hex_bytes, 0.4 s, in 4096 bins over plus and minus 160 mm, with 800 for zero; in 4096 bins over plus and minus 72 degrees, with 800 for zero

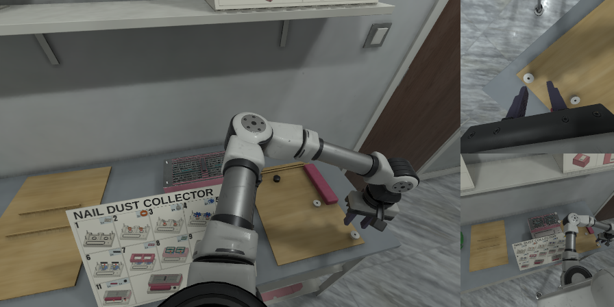R 386 592 306, -1 100 -1, -98 -1 22, 38. Base. Camera 672, 0 70 72, 100 0 0

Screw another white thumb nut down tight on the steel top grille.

86F72B8368087F275FA74800800800
